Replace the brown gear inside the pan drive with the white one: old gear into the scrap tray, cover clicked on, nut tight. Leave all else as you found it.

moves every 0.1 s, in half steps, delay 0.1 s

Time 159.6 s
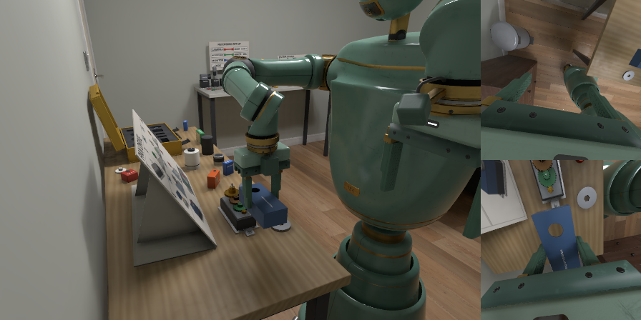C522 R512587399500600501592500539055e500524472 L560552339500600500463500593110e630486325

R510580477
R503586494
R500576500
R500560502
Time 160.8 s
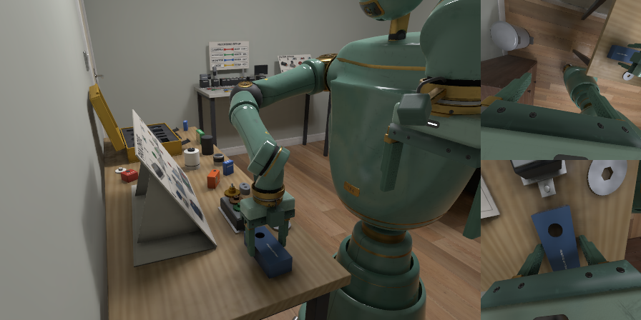C522 R514613395500600500592500539068e505540464 L560552339500600500463499593110e630486325

hold
R502496500
R502480500
R500458500
R500434500
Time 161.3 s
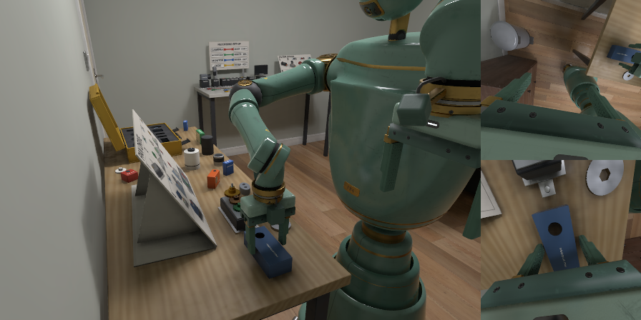C522 R514610395500600500592500539068e505539464 L559552339500600500463499593110e630486325

R500418504
R492416517
R485426537
R474456562e472476562
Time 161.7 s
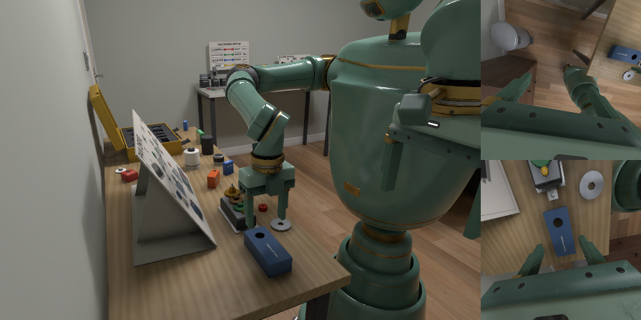C522 R513593397499600499592501539068e503529467 L560552339500600500463499593110e630486325

R466482583e468492581
R461496595
R461500595
R461502595
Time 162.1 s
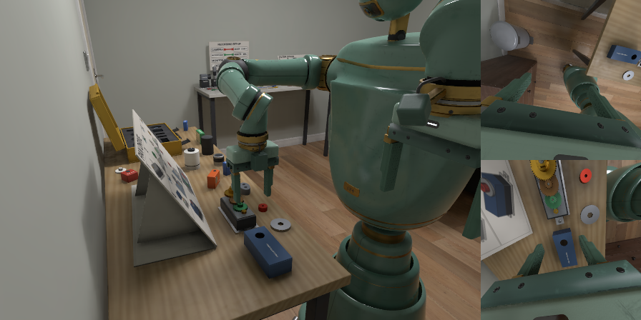C522 R505589415500600499592501539068e496525483 L559552339500600501463499593110e630486325

R459502595
R459502595
R462506591
R472524570
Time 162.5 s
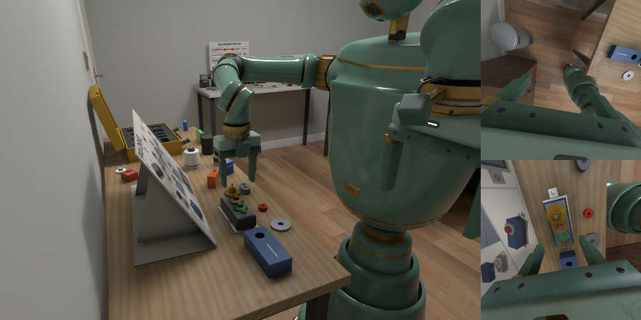C522 R497590435500600499592501539068e494523504 L559552339500600501463499593110e630486325

R484540543
R492544519
R497538506
R500530502
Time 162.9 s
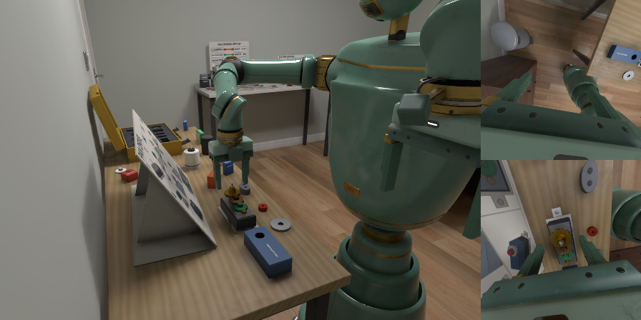C522 R493597443500600500592500539068e495527514 L559552339500600500463499593110e630486325

R502520502
R502510500
hold
hold
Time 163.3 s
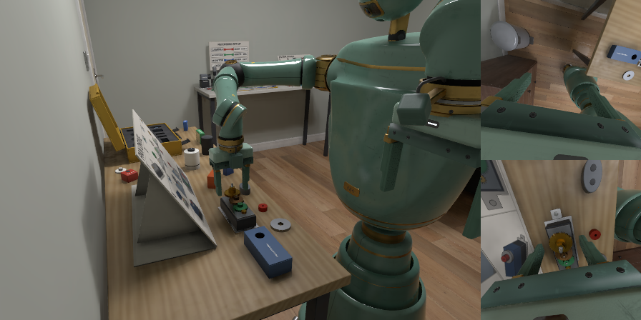C522 R494601443500600500592500539068e495529513 L559552339500600500463499593110e630486325

hold
R500498500500500500460
R500498500500500500460
R500500500500500500462
hold
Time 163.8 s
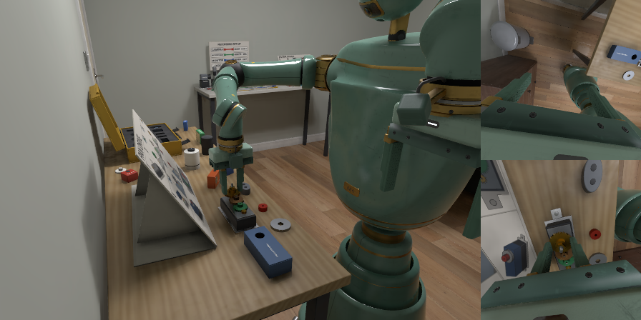C522 R493601443500600500592500539028e495529513 L559552339500600500463499593110e630486325

hold
hold
R500494502
R500482502
R500466500
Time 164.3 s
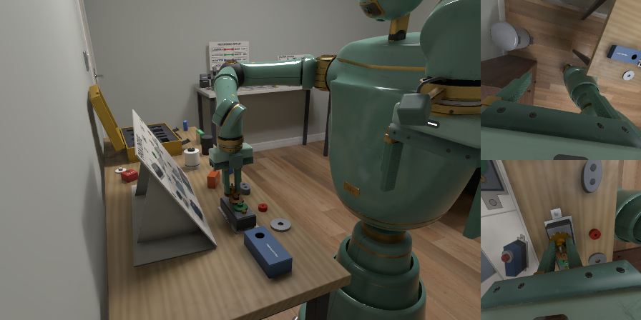C522 R494601443500600500592500539020e495529513 L560552339500600500463499593110e630486325

R500454500
R511450491
R528454474
R548468456
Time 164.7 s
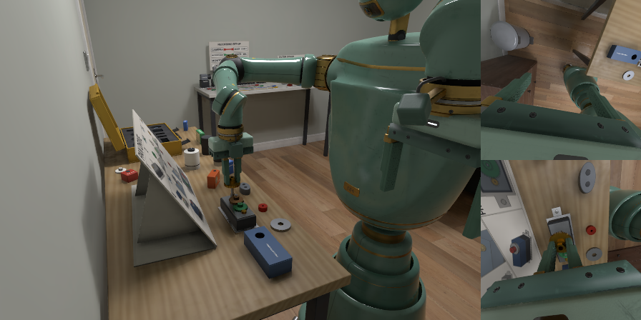C522 R494593442500600500592500539020e495524513 L559552339500600500463500593110e630486325

R564486442
R572494432
R575498430
R577500431
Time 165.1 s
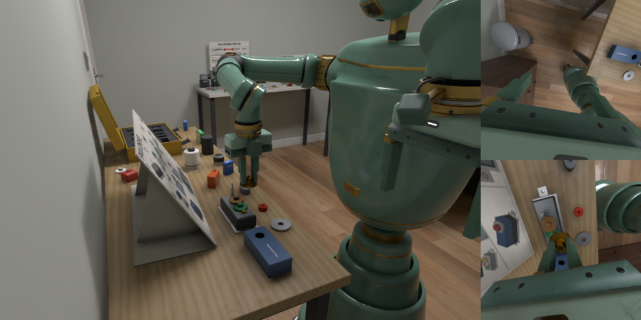C522 R507588430500600500592500539020e494523500 L559552339500600500463500593110e630486325

R577500431
R577498431
R575500430e524516416
R564518440
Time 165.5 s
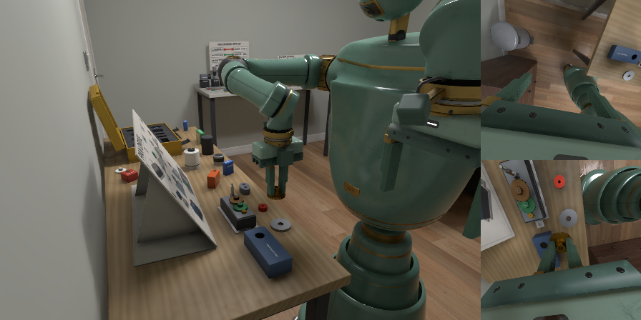C522 R523588415500600501592500538020e497524481 L559552339500600500463500593110e630486325

R548548456
R528572474
R511586491
R500582500
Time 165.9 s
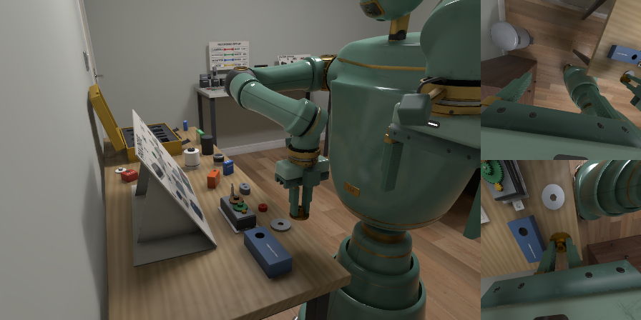C522 R534598404500600501592500539020e502532468 L560552339500600500463500593110e630486325

R498570502
R500554502
R500538502
R500522502
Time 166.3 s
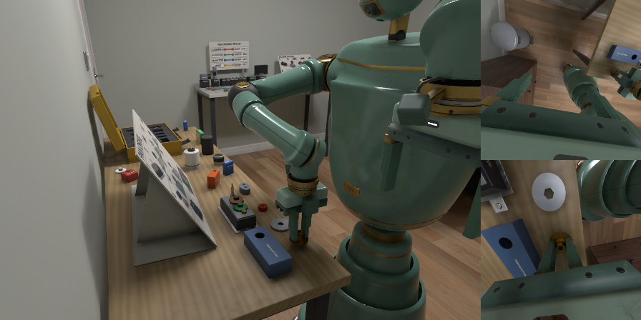C522 R534613404500600500592500539020e504541467 L559552339500600500463499593110e630486325

hold
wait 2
R500500500500500500513
hold
hold
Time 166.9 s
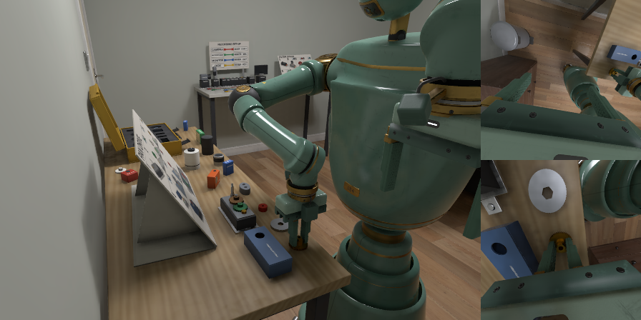C522 R534616404500600500592500539020e504543468 L560552339500600500463499593110e630486325

hold
hold
hold
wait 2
R500488502
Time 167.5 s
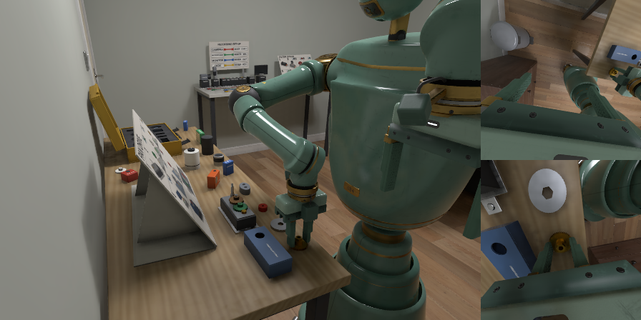C522 R534616404500600500592500539033e504543467 L560552339500600500463499593110e630486325

R500470502
R500446500
R500424500
R498412504
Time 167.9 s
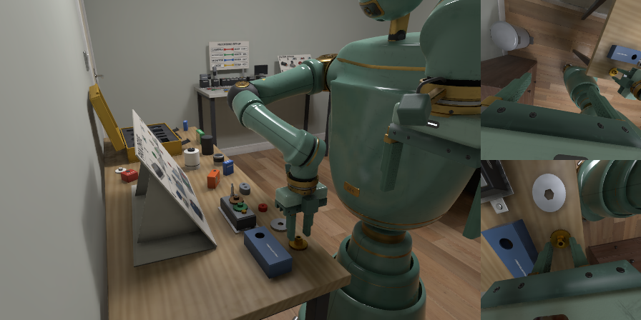C522 R534610404500600500592500539033e503539468 L559552339500600500463499593110e630486325

R493408507e489448515
R476426522
R448456543
R428480560
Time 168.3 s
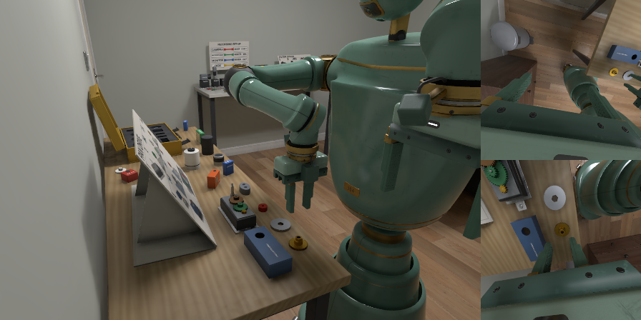C522 R531592406500600500592500538033e500528471 L560552339500600500463499593110e630486325

R422494565
R424498565
R422500567
R422502567
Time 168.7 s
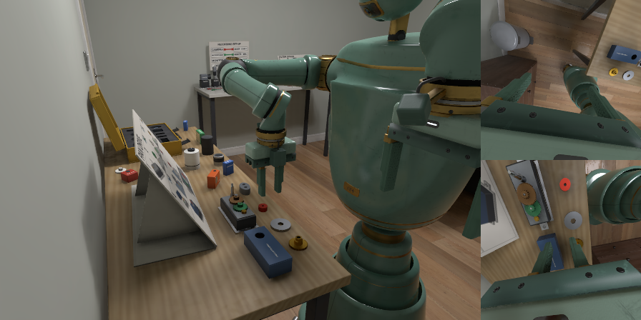C522 R515589420500600499592500539033e495525489 L559552339500600501463499593110e630486325

R424502563
R437518554
R456544538
R476554520
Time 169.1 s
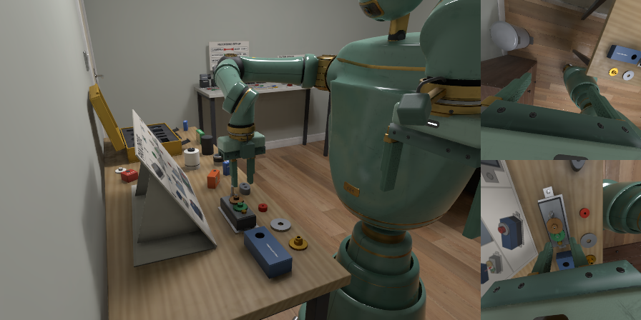C522 R499591434500600500592500538033e494524505 L559552339500600500463499593110e630486325

R491546507
R498534500
R502524500
R502514500
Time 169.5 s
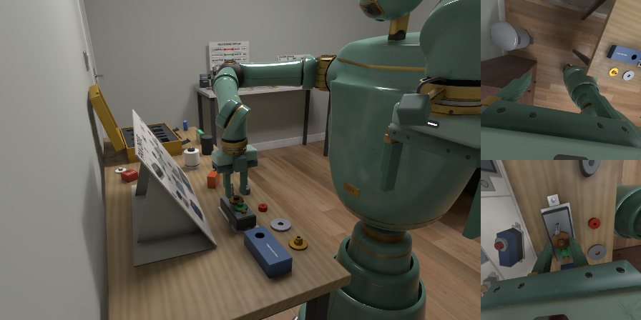C522 R496601436500600500592500539033e494530507 L559552339500600500463499593110e630486325

hold
hold
hold
R500500500500500500475
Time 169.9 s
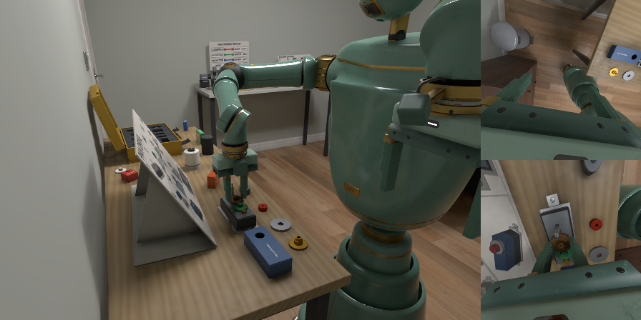C522 R496603436500600500592500539033e494531506 L560552339500600500463499593110e630486325

hold
hold
hold
R500496500
R500488500500500500496
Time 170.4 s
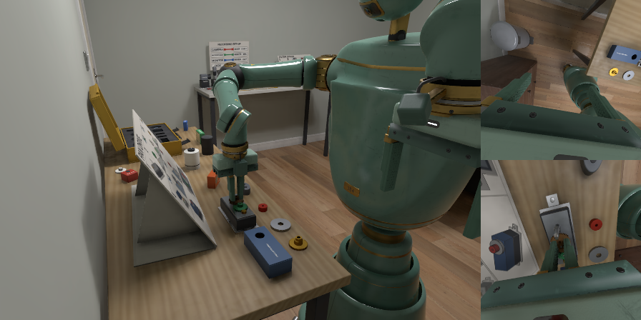C522 R496603436500600500592500539012e494531506 L560552339500600500463499593110e630486325

R500478500
R500468500
R500462500
R500460500
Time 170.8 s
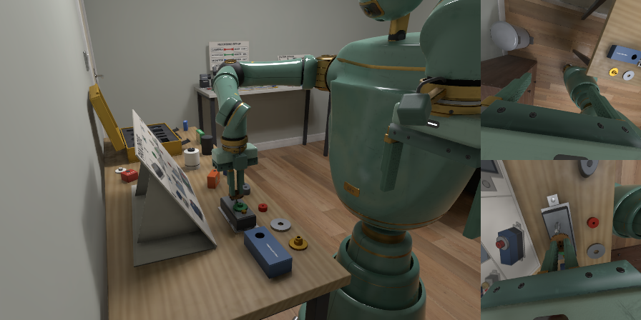C522 R496598436500600500592500538012e494528507 L560552339500600500463499593110e630486325

R499456506500496500500
R497452516500488500500
R492458525500482500500
R489476529500480500500
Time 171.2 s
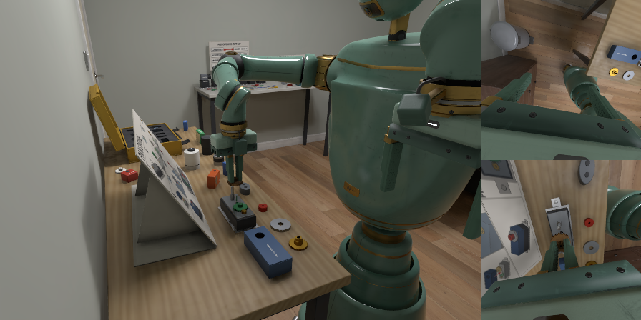C522 R495589438500600500590500544012e494523509 L560552339500600500463499593110e630486325

R489492535500478500500
R486496543500478500500
R484498549500480500500
R483500551500480500500
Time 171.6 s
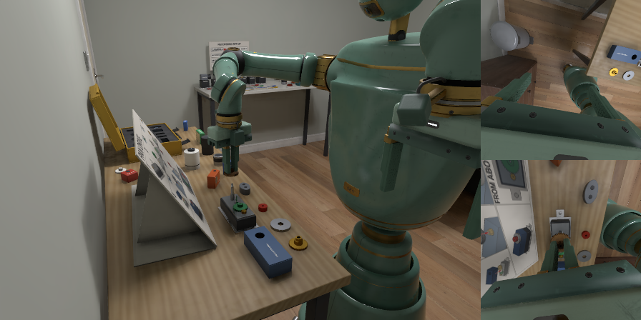C522 R493586446500600499582500558012e496520517 L559552339500600501463499593110e630486325

R483500551502478500500
R483498551502480500500
R483500553500480500500
R481500551500480500500
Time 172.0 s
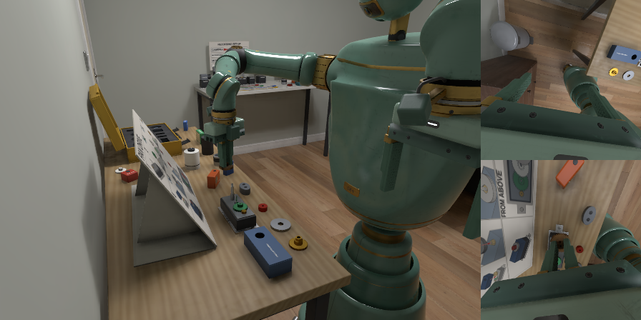C522 R489587458500600500572500570012e499519527 L559552339500600501463499593110e630486325

R481498551500480500500
R481498551502480500500
R484500547502480500500
R486500539500484500500
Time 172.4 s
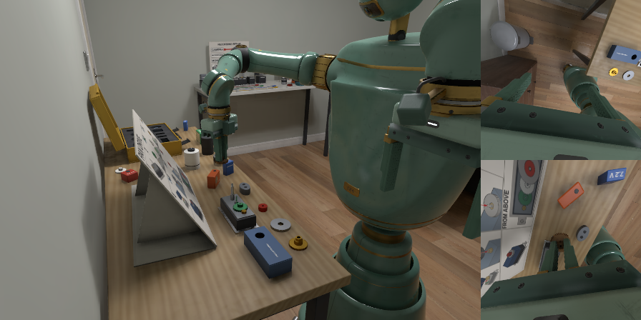C522 R485587469500600500560500580012e503518537 L560552339500600500463499593110e630486325

R492500525500490500500
R497498512
hold
hold
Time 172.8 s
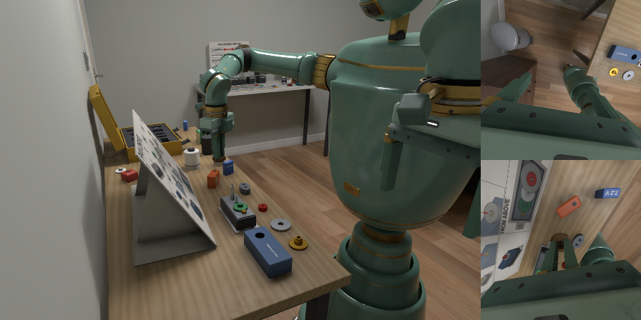C522 R483587473501600500555500584012e505518541 L560552339500600500463499593110e630486325

hold
B501498500
B503490500
B506480501
B509469501
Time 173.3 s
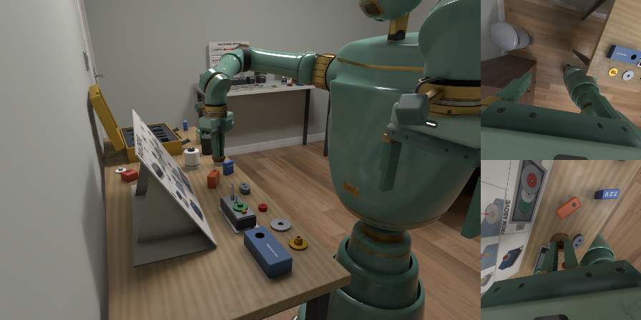C522 R482586474500600500555500584012e504518542 L559553340499600501463499593110e629486327

B512460501
B515452501
B517445502
B518440502
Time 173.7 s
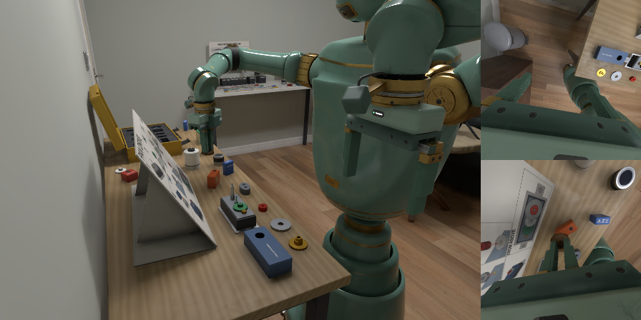C522 R471586487500600500555500584012e492518556 L548552354499600501462499593110e618486340

B519437502
B519437501
B519438501
B518440502
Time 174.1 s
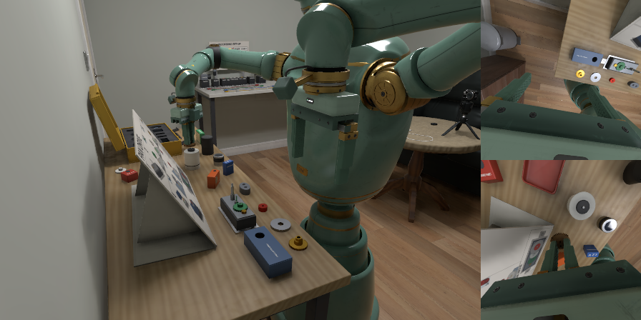C522 R453587509501600500554500584012e474518577 L531552375500600500462500592110e601486362

B517445502
B515453501
B512461501
B509469501
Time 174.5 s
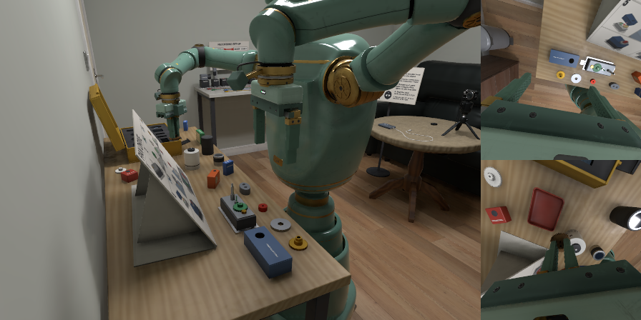C522 R437587527501600500554500584012e458518595 L515552394500600500462500592110e586486381

B506480500
hold
hold
hold
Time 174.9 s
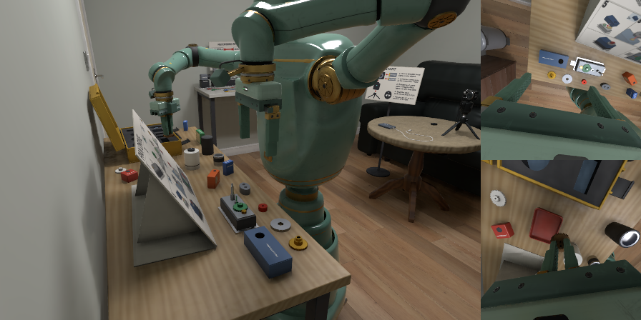C522 R431587535501600500554500584012e452518602 L509552402500600500461500592110e580486388

hold
hold
hold
hold
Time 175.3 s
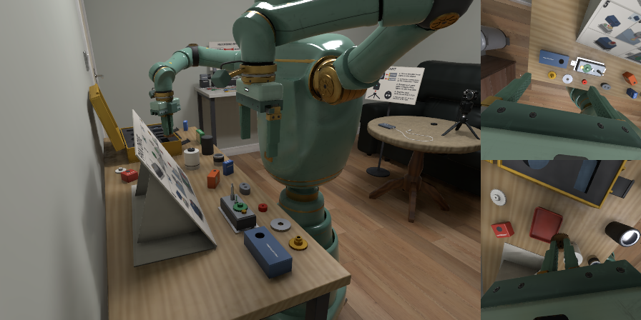C522 R431587534501600500554500584012e452518602 L509552401500600500461500592110e580486388

R499508494500492500500
R493522491500484500500
R488536485500478500500
R484542478500472502500
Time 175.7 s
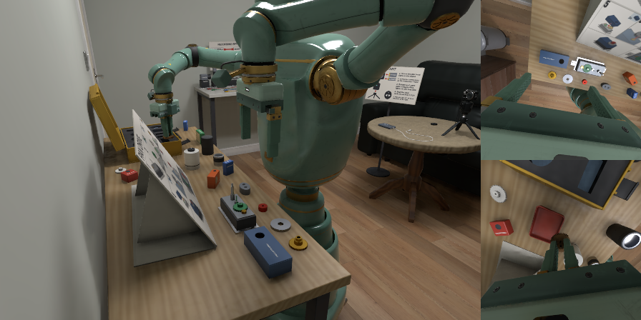C522 R430589533501600500549500587012e451519601 L509552401500600500461499592110e580486388

R482546476500468502500
R482546476498466502500
R484546478498468500500
R484544480500470500500
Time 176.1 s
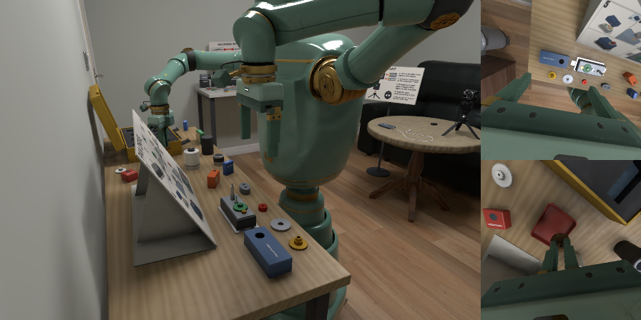C522 R427599528500600500527500596012e448523594 L509552401500600500461499592110e580486388

R488536483500476502500
R491524487498482502500
R497510494
R500502500500498500500
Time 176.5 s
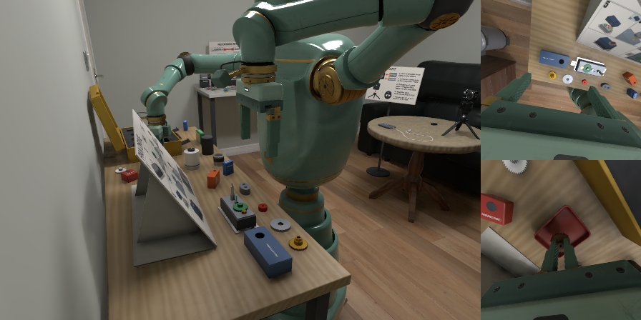C522 R424607524500600500509500600012e445526589 L509552401500600500461499592110e580486388

hold
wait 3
R500498502
hold
hold
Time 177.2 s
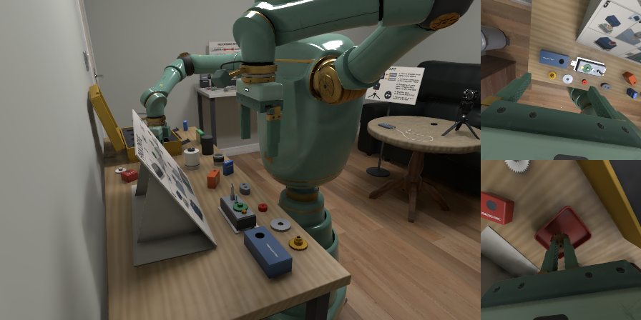C522 R424607524500600500508500600012e445527589 L509552401500600500461499592110e580486388

hold
R491506507
R483516510
R487524509
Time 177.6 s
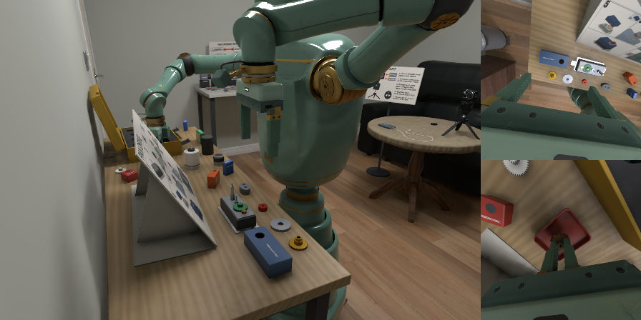C522 R422608525500600500508500600012e445527589 L509552401500600500461499592110e580486388

R496526504
R500526502
R502522500
R502514500
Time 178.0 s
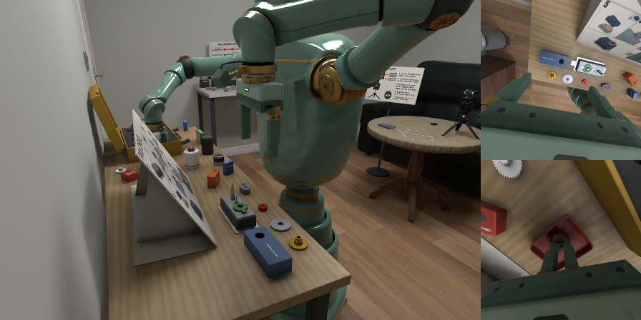C522 R421614526500600500508500600012e445530588 L509552401500600500461499592110e580486388

hold
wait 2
R500498500500500500524
hold
hold
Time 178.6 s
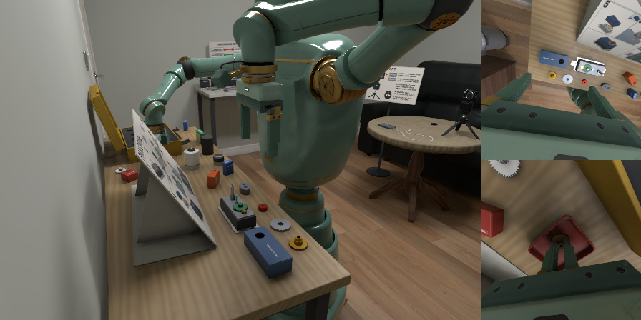C522 R421615526500600500508500600014e445531588 L509552401500600500461499592110e580486388

hold
R502488500
R502470500
R486458497
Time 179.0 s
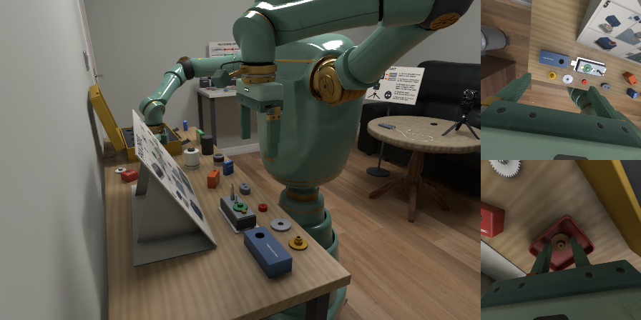C522 R421614526500600500508500600036e445530588 L509552401500600500461499592110e580486388

R463456490500498500500
R437468483
R420490477500496500500
R416504477
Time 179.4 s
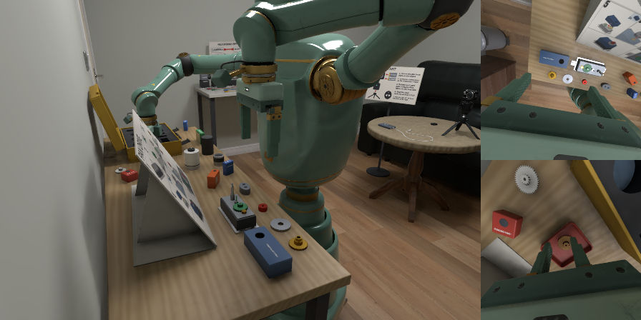C522 R413606524500600500507500600036e444527585 L509552401500600500461500592110e580486388

R420508477500498502500
R432508481500498502500
R443506484
R453506489
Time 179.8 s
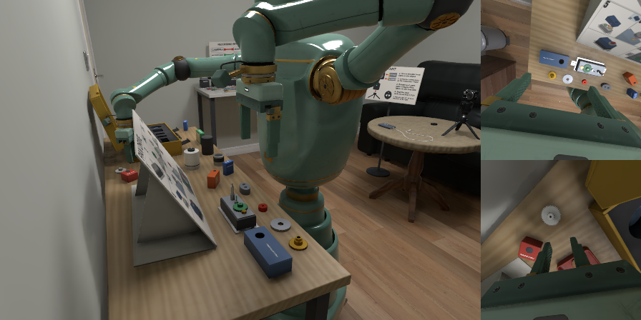C522 R396607520501600500505500600036e442530571 L509552401500600500461500592110e580486388

R461504490
R473504493
hold
hold
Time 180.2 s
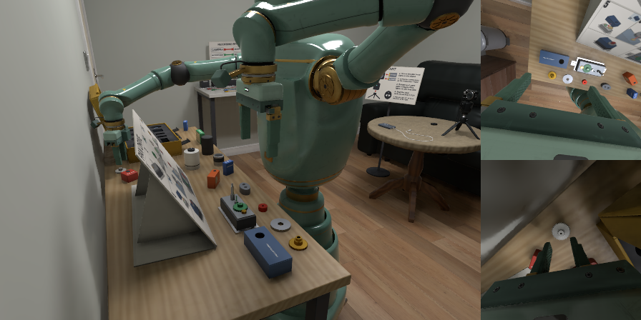C522 R388608517500600500505500600036e442533561 L509552401500600500461500592110e580486388

hold
R496516504500500502496
R491532507
R493536505500500500500
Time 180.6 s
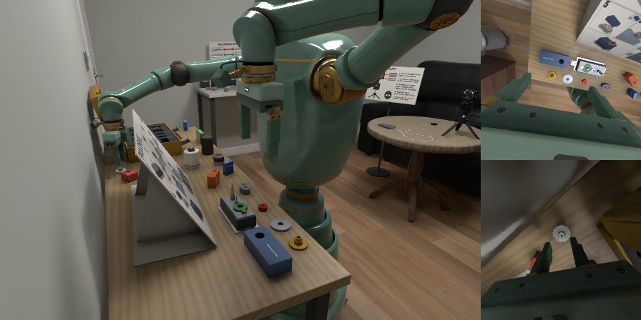C522 R387609518500600500505500600034e442534561 L509552401500600500461499592110e580486388

R498530502
R500518500
R500504500
hold
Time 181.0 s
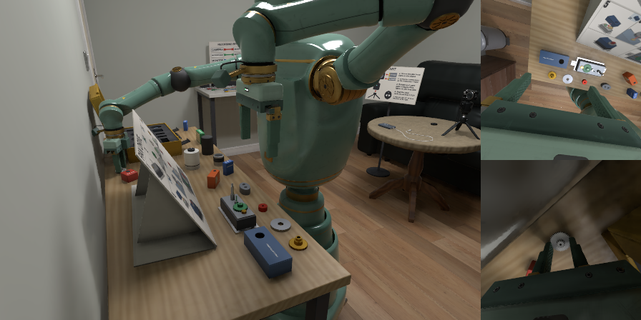C522 R386616518500600500505500600032e443538558 L509552401500600500461499592110e580486388

hold
R500498500500500500476
hold
hold
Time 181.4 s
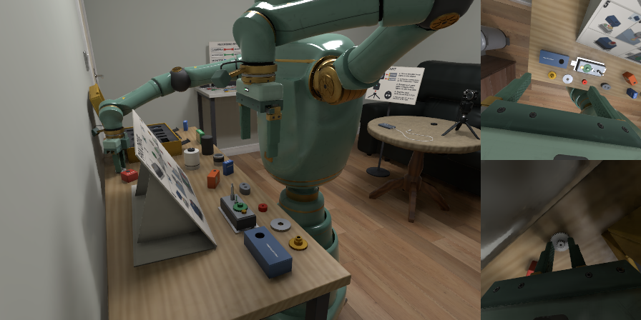C522 R386616518500600500505500600013e443538558 L509552401500600500461499592110e580486388

R502500500
R502496500
R502480502500504500496
R502460502500508500500
R514444501500510500500
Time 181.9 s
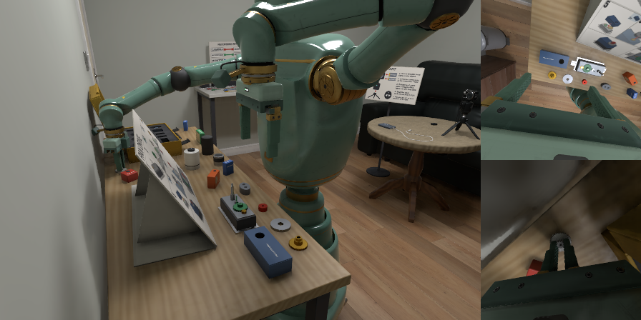C522 R386614518500600500506500600012e442537559 L509552401500600500461499592110e580486388

R528440501500512500500
R538452502500518500500
R542468502500522498500
R548478501500520498500
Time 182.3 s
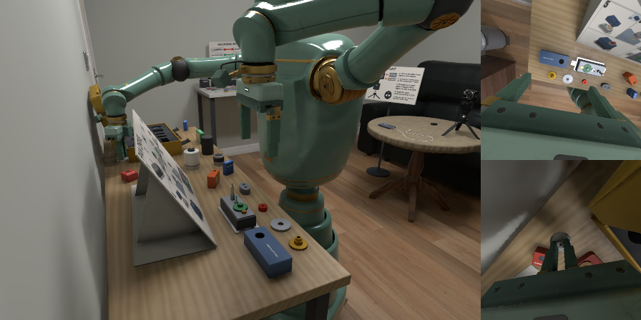C522 R391603518499600500516500599012e442528567 L509552401500600500461499592110e580486388

R552480499500518498500
R554480502500518498500
R554480502500518498500
R554482500500518500500
